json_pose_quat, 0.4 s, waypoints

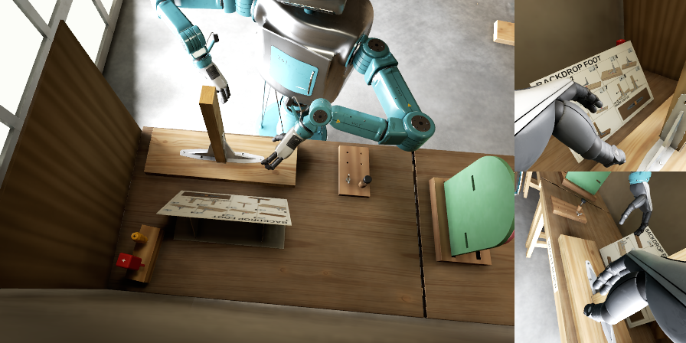R 382 -167 228, 0 0 -100, 37 93 0, 27, tips 15 26 125, 21 68 125, 4 68 125. L 495 108 258, 9 -50 -86, -99 -17 0, 77, tips 15 -1 125, 21 -93 126, 4 -93 125. Base. Camera 895 293 1294, -29 -17 -94, -52 85 1
{"right": {"position": [0.382, -0.167, 0.228], "rotation": [0.000, -0.190, -0.982, -0.002], "gripper": 0.027, "thumb": [0.015, 0.026, 0.125], "index": [0.021, 0.068, 0.125], "middle": [0.004, 0.068, 0.125]}, "left": {"position": [0.495, 0.108, 0.258], "rotation": [0.167, 0.737, -0.623, 0.201], "gripper": 0.077, "thumb": [0.015, -0.001, 0.125], "index": [0.021, -0.093, 0.126], "middle": [0.004, -0.093, 0.125]}, "base": [0.000, 0.000, 0.000]}

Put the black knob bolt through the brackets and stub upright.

{"right": {"position": [0.381, -0.166, 0.228], "rotation": [0.000, -0.190, -0.982, -0.001], "index": [0.021, 0.068, 0.126]}, "left": {"position": [0.494, 0.109, 0.258], "rotation": [0.168, 0.737, -0.623, 0.201], "index": [0.021, -0.094, 0.126]}, "base": [-0.029, 0.030, 0.191]}
